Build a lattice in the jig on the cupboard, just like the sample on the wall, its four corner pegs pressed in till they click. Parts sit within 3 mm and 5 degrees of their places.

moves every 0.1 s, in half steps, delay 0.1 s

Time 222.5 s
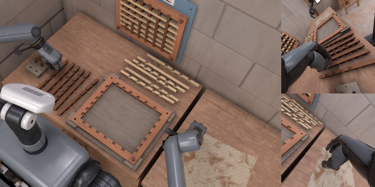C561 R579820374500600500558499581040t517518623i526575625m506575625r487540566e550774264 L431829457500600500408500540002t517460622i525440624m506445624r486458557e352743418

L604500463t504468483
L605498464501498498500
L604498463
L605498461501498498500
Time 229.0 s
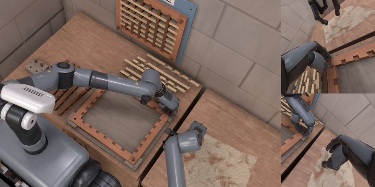C561 R580821374500600500558500581040t517518623i526575625m506575625r487540566e550774264 L558839412500600500406500533002t517461622i525435625m506450620r486457556e447780419

L498486499t500508501i500497499m500487504r500502506
L501476498m500485504r500503506
L507474495t500505501i500501499m500486504r500502507
L512478495t500503501i500502500m500494502r500501505
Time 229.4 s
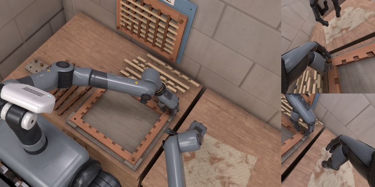C561 R579821374500600500558500581040t517518623i526575625m506575625r487540566e550774264 L558836411500600500406500533018t517468622i525432624m506436624r487459562e447779420

L521490494i500504501m500501501r500500504
L526498494m500504500
L520506496i500502500
L506514500
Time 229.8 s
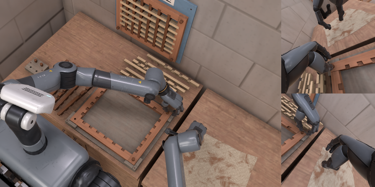C561 R579821374500600500558499581040t517518623i526575625m506575625r487540566e550774264 L562834410500600500406500533019t517470623i525435625m506435625r487460566e452777417

L496518502
L495524503
L496526505m500501500
Lt499501501
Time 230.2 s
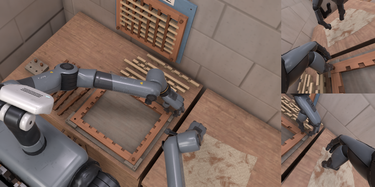C561 R579820374500600501558499581040t517518623i526575625m506575625r487540566e550774264 L562835410500600500406500533018t517470623i525436625m506435625r487460566e452778416

hold
Lt499502501
L499522504t499502501
L500512503
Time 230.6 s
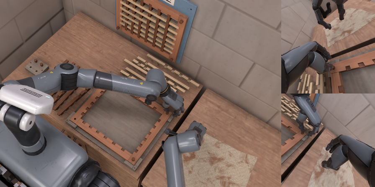C561 R579820374500600501558499581040t517518623i526575625m506575625r487540566e550774264 L562835410500600500406500533017t517470623i525436625m506436625r487460566e452778416

L503502503
L503496503
L502492501
L499494502
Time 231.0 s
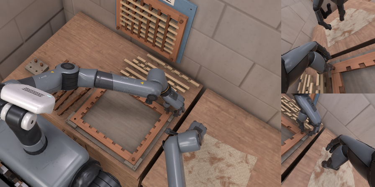C561 R580821374500600500558500581040t517518623i526575625m506575625r487540566e550774264 L563835410499600500406499533019t516471624i525436625m506436625r487460566e452777417

R498498499 L496500502
L496508502t500499500
L497514500
L497516500
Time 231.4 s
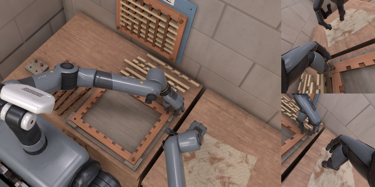C561 R579820374500600501558499581040t517518623i526575625m506575625r487540566e550774264 L562835410500600500406500533019t516471624i525436625m506436625r487460566e452778417

L496522502
L496524502t501499499
L497526500t502498499
L499526502
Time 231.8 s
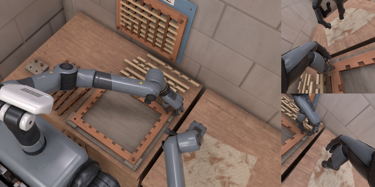C561 R579820374500600501558499581040t517518623i526575625m506575625r487540566e550774264 L561835410500600500406500533019t515471624i525436625m506436625r487460566e451778417

hold
L500524500t503498500
hold
L501522498
R504502501 L505512497t503498501
L508500497t503497501
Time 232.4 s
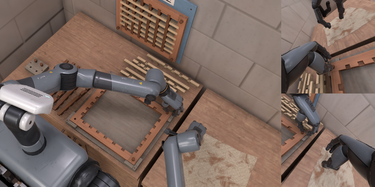C561 R579820374500600501558499581040t517518623i526575625m506575625r487540566e550774264 L561835410499600501406499533019t516472623i525436625m506436625r487460566e452778416

L508494497
L505492497
R499500502
L501500498t499500500
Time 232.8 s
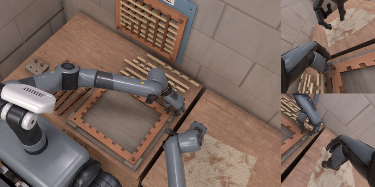C561 R580821374500600501558500581040t517518623i526575625m506575625r487540566e550774264 L563834410499600500406499533016t519469624i525436625m506436625r487460566e452777416

L500508500t498502500
L499514502e499498502
L496518502
L495522503
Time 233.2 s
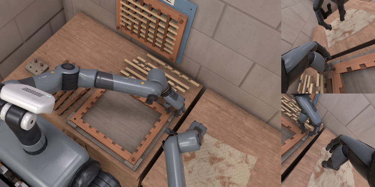C561 R579820374500600501558499581040t517518623i526575625m506575625r487540566e550774264 L563835409500600500406500533017t518469624i525436625m506436625r487460566e452777416

L496526505t498502500
L496528507t498503500
Lt498505501
L498526506
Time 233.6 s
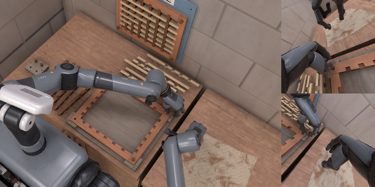C561 R579820374500600501558499581040t517518623i526575625m506575625r487540566e550774264 L562835409500600500406500533014t518466622i525436625m506436625r487460566e452777416

Lt497507502
Lt497508502
L499524507t497509502
L499512507t497510503
L502500507
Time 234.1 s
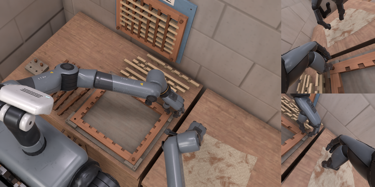C561 R579820374500600501558499581040t517518623i526575625m506575625r487540566e550774264 L562836409500600500406500533017t517469623i525436625m506436625r487460566e452777416

L503490505t498508502
L499488504
L499490502t501497499
R498498499 L500498503t502495499
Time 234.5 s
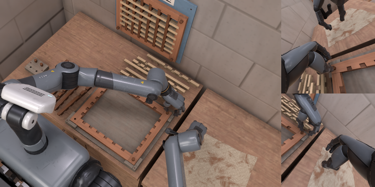C561 R579820374500600501558499581040t517518623i526575625m506575625r487540566e550774264 L562834410500600500406500533024t515476625i525436625m506436625r487460566e452777417

L500508503t502495499
L499516502
L497520500
R498500499 L496518502
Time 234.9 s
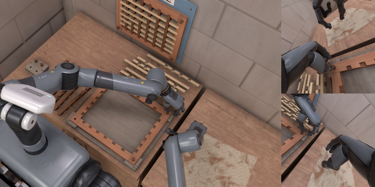C561 R579820374500600501558499581040t517518623i526575625m506575625r487540566e550774264 L562836411500600500406500533019t517472624i525436625m506436625r487460566e452777416

L496522502t500499500
L496524502
hold
hold
Rt499497500i500503500m500503500 L501510498t501501500
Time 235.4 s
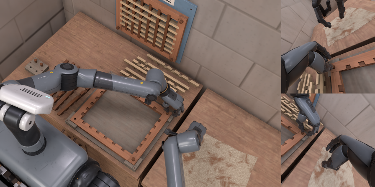C561 R579820374500600501558499581040t517518623i526575625m506575625r487540566e550774264 L562836411500600500406500533017t516470623i525436625m506436625r487460566e452778416

R502502507t499495500i500505500m500505500 L503498497
R497504521 L505488497
R487504539t500497500 L500482500
R475506563497500500500 L482486506501502498500
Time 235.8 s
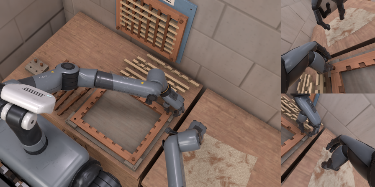C561 R579821377500600500558500581049t516514623i526579625m506580625r487540566e551777268 L563835410499600500406500533018t517470623i525436625m506436625r487460566e452777417

R467510585 L461494514500506500500
R463512598 L434500528500510500500
R463514601499500502500 L412502538498512499500
R462514599499500502500 L398502542500514500500e407506549
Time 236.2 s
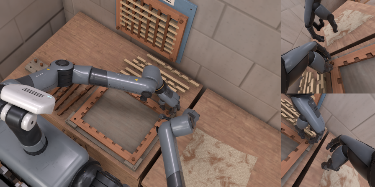C561 R572823395499600499558501581050t517513623i527580625m506580625r487540566e554786288 L552833414500600501407500538018t517470623i525436625m506436625r487460566e439780425

R462512599499500502500 L394500543499516502500
R463512598 L392500542499516502500
R465512596499500502500 L394500540499516502500
R463514598 L394500543499516502500
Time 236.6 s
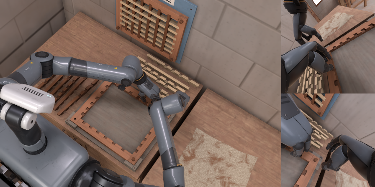C561 R564826416498600497558504581050t517513623i527580625m506580625r487540566e552790310 L530833423501600500412500548018t517470623i525436625m506436625r487460566e419780433

R463514598500500500500e480496599 L394502543499516502500
R463514598498500499500 L394502543499516502500
R465512596499500502500 L392500542499516502500
R465512596 L392500542499516502500
